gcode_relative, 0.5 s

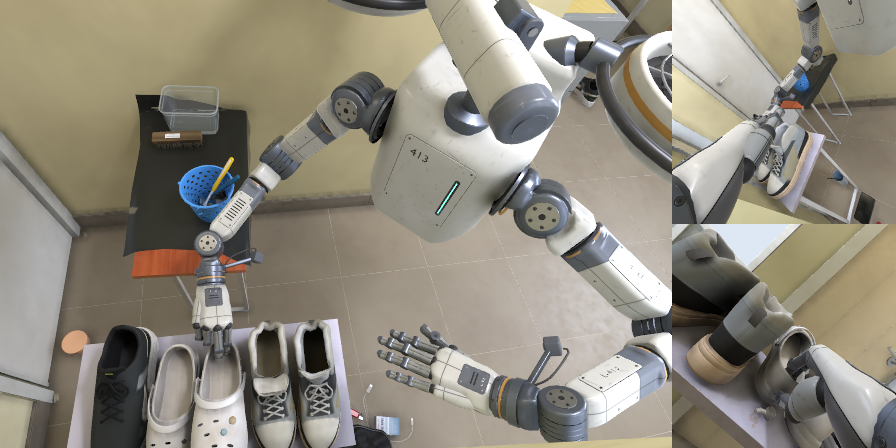R 499 -172 43, 51 36 -78, 47 65 60, 4, tips 18 37 122, 22 54 124, 7 58 125, -10 41 57, -21 41 52. L 332 189 223, 1 -21 -98, -8 97 -21, 28, tips 55 -104 74, 26 -141 100, 5 -153 102, -17 -145 97, -40 -121 87. Camera 587 52 931, -48 -20 -85, -57 81 13

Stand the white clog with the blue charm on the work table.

T1 G91 G1 X0.0 Y-1.9 Z38.5 A-0.2 B0.1 C-0.3 S0.0
T1 M100 (thumb) -1.1 0.3 0.4
T1 M100 (ring) -0.9 1.0 -1.0
T1 M100 (little) -0.5 1.3 -1.0
T2 G91 G1 X0.0 Y0.0 Z0.0 A0.0 B0.0 C0.0 S28.3
